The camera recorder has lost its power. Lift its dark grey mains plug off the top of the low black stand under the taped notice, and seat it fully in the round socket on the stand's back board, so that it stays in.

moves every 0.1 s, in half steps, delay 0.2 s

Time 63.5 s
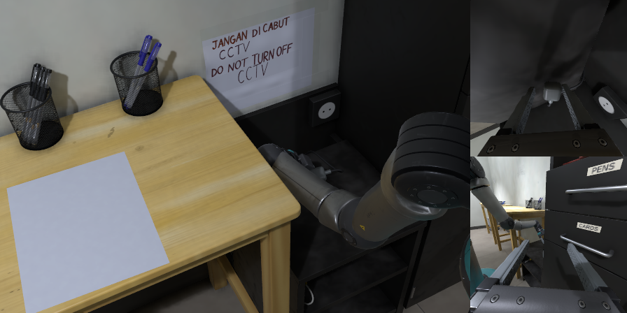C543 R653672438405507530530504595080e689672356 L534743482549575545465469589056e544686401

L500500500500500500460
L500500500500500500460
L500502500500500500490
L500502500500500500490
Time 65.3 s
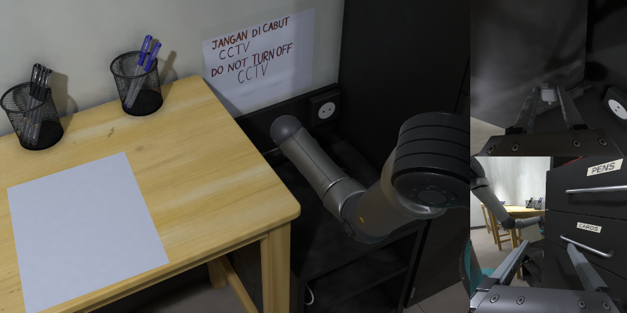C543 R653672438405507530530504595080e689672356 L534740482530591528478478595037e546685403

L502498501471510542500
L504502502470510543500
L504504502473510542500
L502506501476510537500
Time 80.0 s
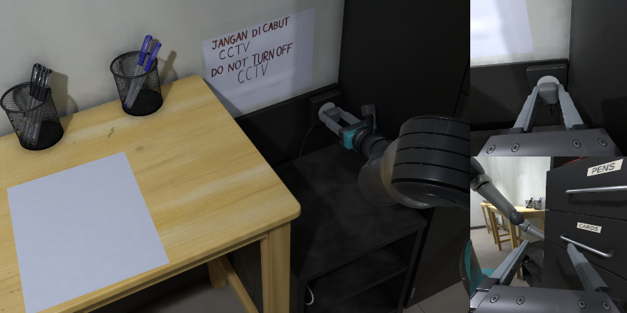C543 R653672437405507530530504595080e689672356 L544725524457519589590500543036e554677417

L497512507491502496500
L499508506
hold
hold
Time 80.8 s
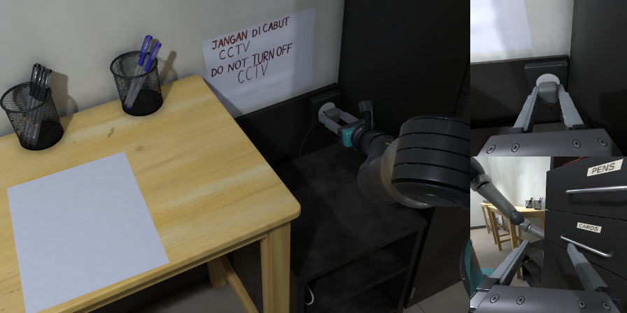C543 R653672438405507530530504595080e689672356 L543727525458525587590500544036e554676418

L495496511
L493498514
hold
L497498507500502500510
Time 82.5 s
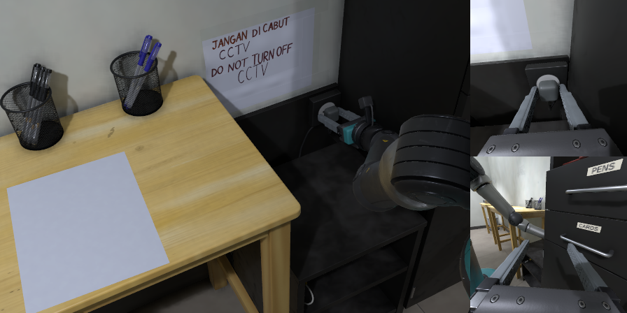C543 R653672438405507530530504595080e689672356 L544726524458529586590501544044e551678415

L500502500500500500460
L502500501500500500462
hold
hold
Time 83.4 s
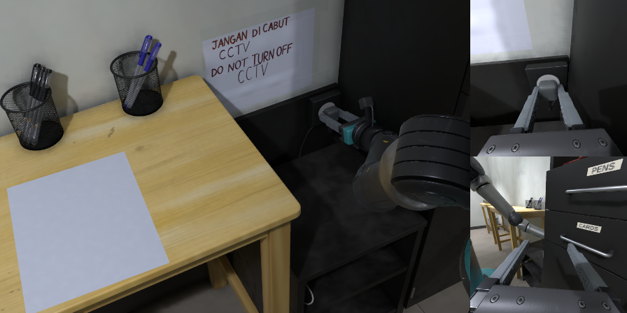C543 R653672438405507530530504595080e689672356 L544726524458528586590501544035e552678415

L495502515
L494502517
L492500521
L492500521
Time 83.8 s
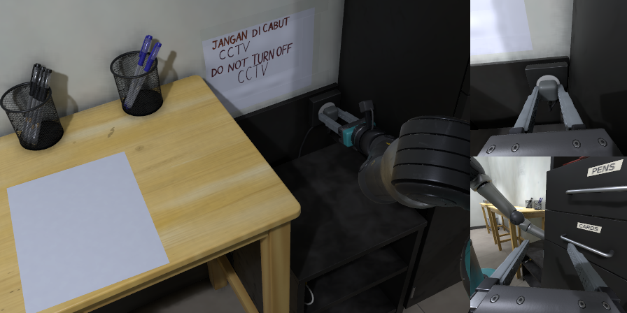C543 R653672437405507530530504595080e689672356 L543726525457524587590501544035e554676418

hold
L499502502500500500500
hold
hold
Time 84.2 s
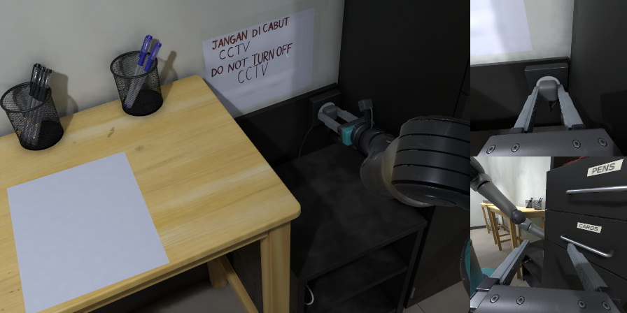C543 R653672437405507530530504595080e689672356 L543726526457524587590501544035e555675420

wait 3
L500502500
L501502498
L502502496
hold
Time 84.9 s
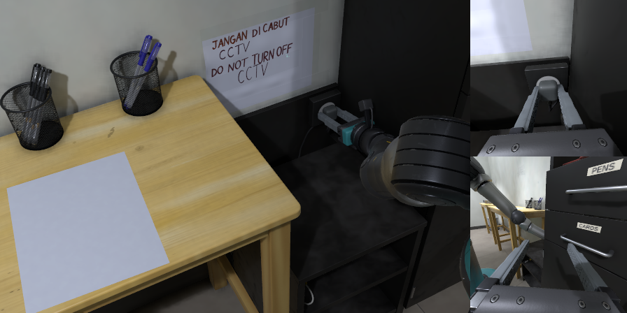C543 R653672438405507530530504595080e689672356 L543726526457523587590501544035e555675419

hold
hold
hold
L500500500
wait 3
L500500500500500500517
hold
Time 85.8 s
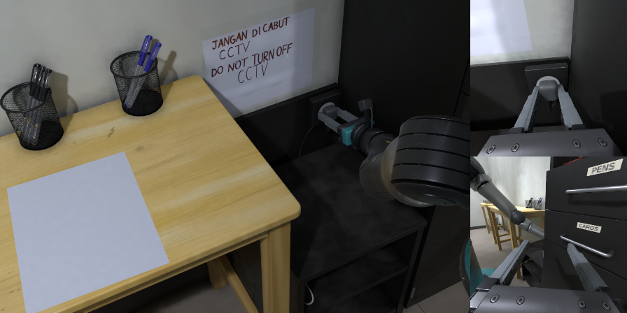C543 R653672438405507530530504595080e689672356 L543726526457524587590501544035e555675419

hold
hold
L501500498
L506500487
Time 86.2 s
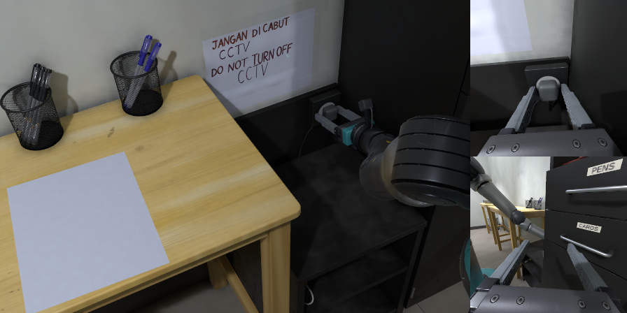C543 R653672438405507530530504595080e689672356 L543726526457524587590501544052e555675419

L511498472500500500504
L517494455
L517486442500500500516
L511476430
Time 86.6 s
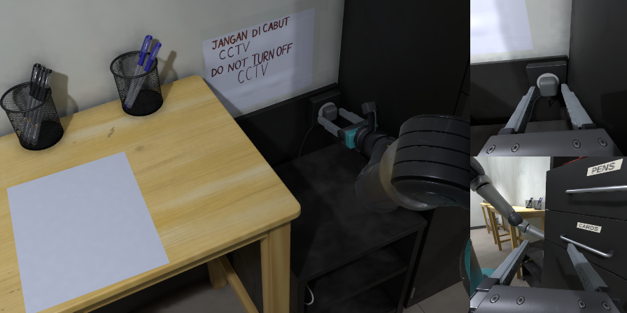C543 R653672438405507530530504595080e689672356 L545726522457524587590501544056e553678415

L505468425502500501515
L499464433
L492462447
L494474471
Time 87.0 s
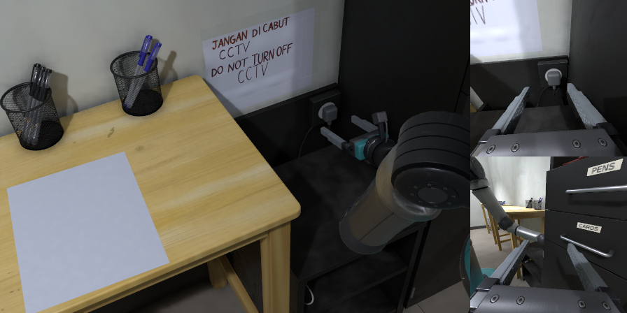C543 R653672438405507530530504595080e689672356 L548721506457524587590501544080e544687399

L498490490
hold
hold
L498504514500500500460
L498512528500500500460
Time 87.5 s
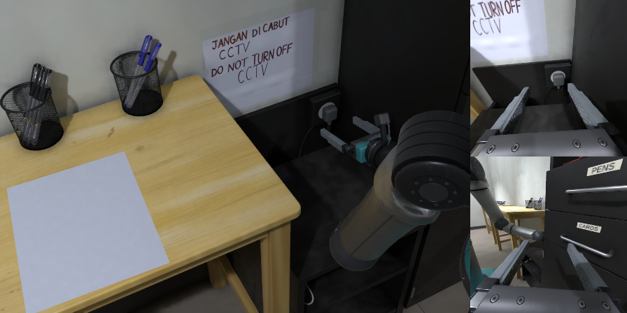C543 R653672438405507530530504595080e689672356 L547716501457524587590501544080e539688392

L502522537500500500460
L508530539498500499460
L510534540499500497460
L508534539501500498460
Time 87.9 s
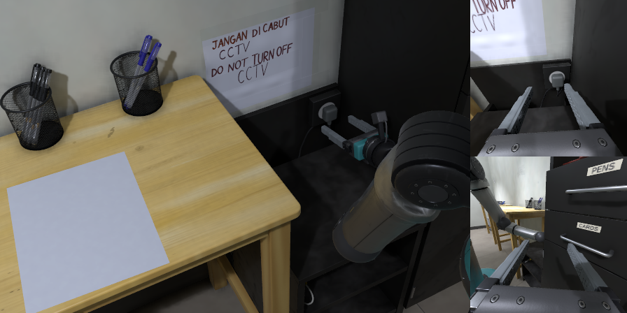C543 R653672438405507530530504595080e689672356 L546719506457524587590501544061e542687396

L504528538500502500460
L500520533498502499466
L493510528
L491502522
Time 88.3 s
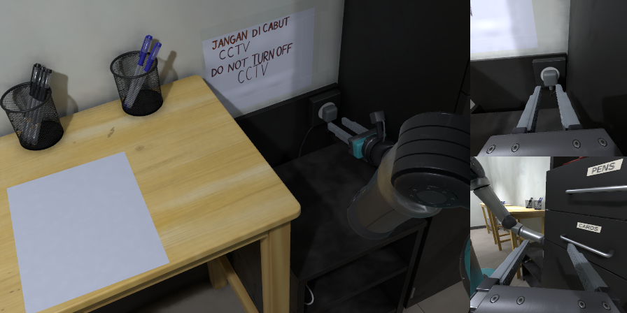C543 R653672438405507530530504595080e689672356 L548726515457524587590500544025e549684406

L492500516
L494500513
L497502510
L496500513
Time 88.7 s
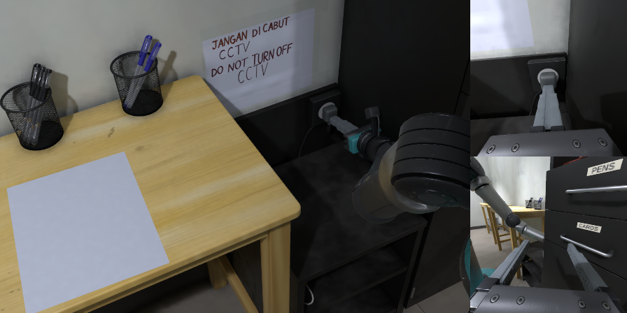C543 R653672438405507530530504595080e689672356 L546727520458524587590500544000e551681411

L494500517
L493500519
L490500520
hold
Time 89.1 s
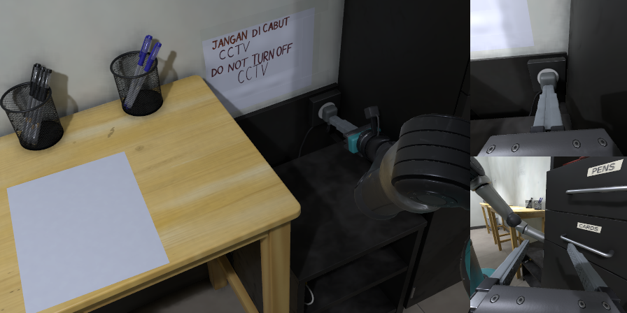C543 R653672437405507530530504595080e689672356 L546727520457524587590500544000e552680413

L490500522
L490500520
L496500513
L498498504498502499528
L504496487
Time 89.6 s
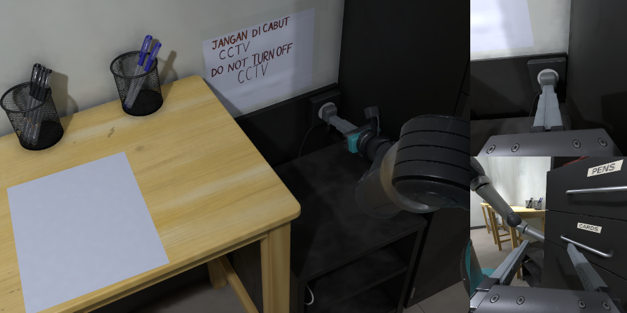C543 R653672437405507530530504595080e689672356 L546727520457524587590500544000e552680413

L508488466500500500540
L507480444500500500540
L501470434500500500540
L496464438500500500540
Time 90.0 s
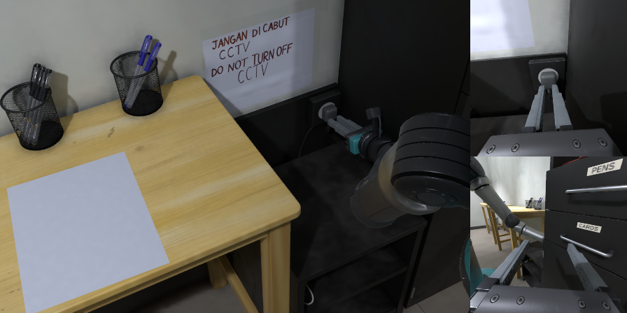C543 R653672438405507530530504595080e689672356 L547726517457524587590500544018e549683408

L495466451500500500540
L496478471502500501535
hold
hold
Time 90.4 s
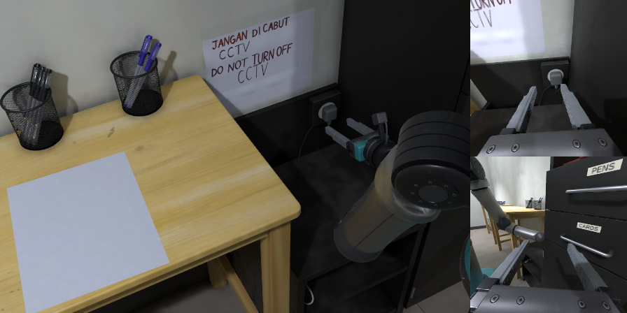C543 R653672438405507530530504595080e689672356 L547719504458525587590500544054e541688394

hold
L500500500
hold
hold
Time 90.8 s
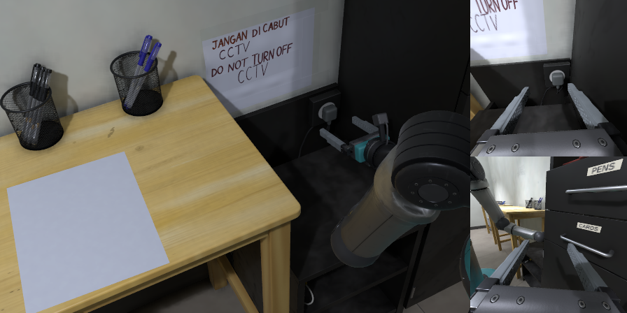C543 R653672438405507530530504595080e689672356 L547718503458524587590500544080e540688393

hold
hold
hold
hold
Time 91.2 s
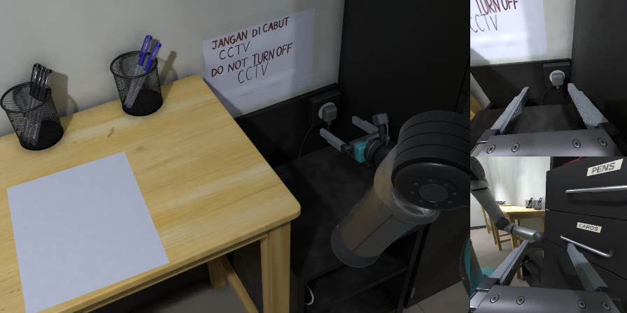C543 R653672438405507530530504595080e689672356 L547718503458524587590500544080e540688393

hold
hold
hold
hold
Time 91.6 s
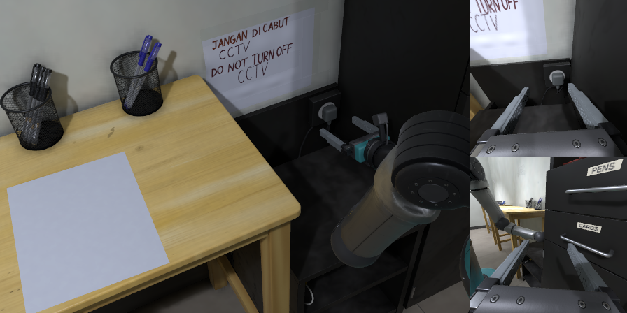C543 R653672438405507530530504595080e689672356 L547718503458524587590500544080e540688393

done
